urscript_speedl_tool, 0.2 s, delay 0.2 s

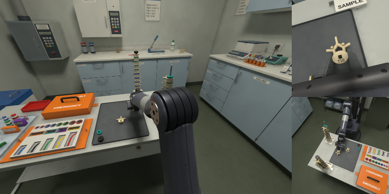R -82 491 636, -17 77 62, 96 0 27, 35. Base. Head -12 32. Camera 540, 0 53 85, 100 0 0

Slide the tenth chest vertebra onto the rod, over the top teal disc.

speedl(in_tool([0.097, 0.058, -0.207, -0.01, 0.01, 0.03]), a=5)
rq_move(196)
set_base([0.000, 0.000, 0.00])
set_head([0.00, 0.00])
